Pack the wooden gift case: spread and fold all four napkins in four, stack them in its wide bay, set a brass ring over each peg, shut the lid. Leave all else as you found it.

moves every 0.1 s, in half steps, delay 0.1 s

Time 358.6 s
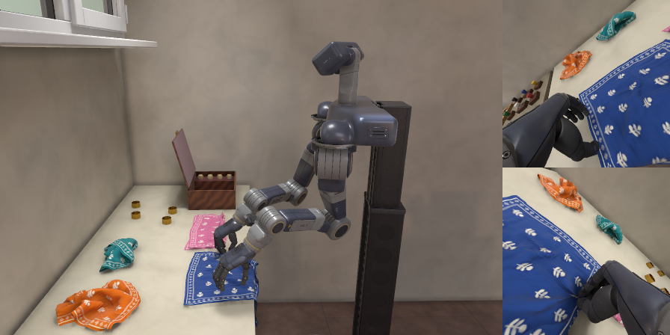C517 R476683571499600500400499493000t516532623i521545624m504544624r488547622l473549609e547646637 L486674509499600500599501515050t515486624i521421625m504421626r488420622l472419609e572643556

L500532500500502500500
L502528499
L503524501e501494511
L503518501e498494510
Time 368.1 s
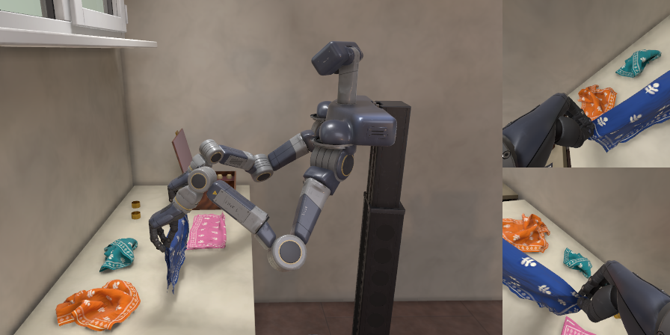C517 R433636570497600500400497498000t516533623i521546624m505544624r488547622l473549609e509614626 L434636503497600500600503502000t514460624i521455624m505452626r487453622l472451610e522627478

R467506502 L466504500
R479504502 L478504501
R492500502 L491502500
R499498503
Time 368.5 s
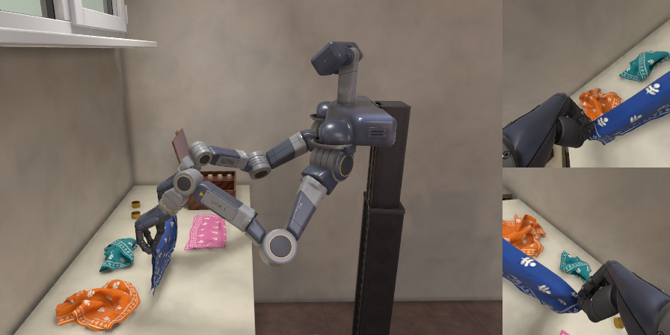C517 R426637570497600500400497498000t516533623i521546624m505544624r488547622l473549609e508611624 L427638503497600500600503502000t514460624i521455624m505452626r487453622l472451610e519626479

hold
hold
L501498502
hold
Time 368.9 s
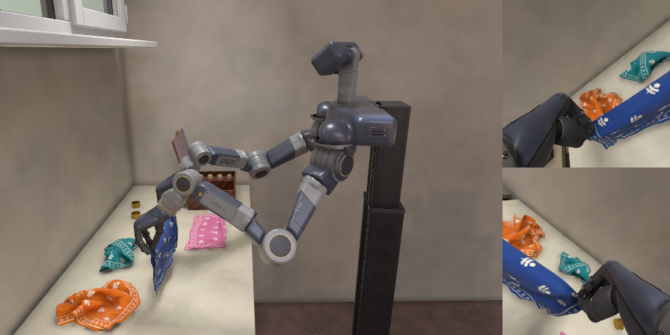C517 R426637570496600500400496498000t516533623i521546624m505544624r488547622l473549609e508611624 L427638503497600500600503502000t514460624i521455624m505452626r487453622l472451610e519626479

hold
R505498504
hold
hold
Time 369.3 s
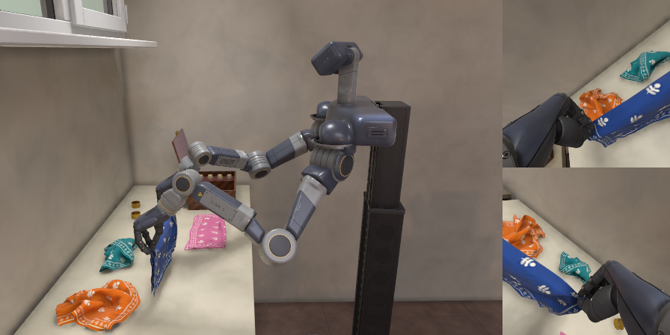C517 R426637570496600500400496498000t516533623i521546624m505544624r488547622l473549609e508612624 L427638503497600500600503502000t514460624i521455624m505452626r487453622l472451610e519626479

hold
hold
hold
hold
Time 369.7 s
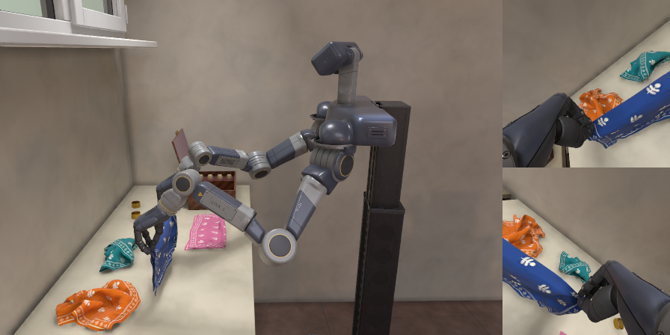C517 R426637570496600500400496498000t516533623i521546624m505544624r488547622l473549609e508612624 L427638503497600500600503502000t514460624i521455624m505452626r487453622l472451610e519626479

hold
hold
hold
hold
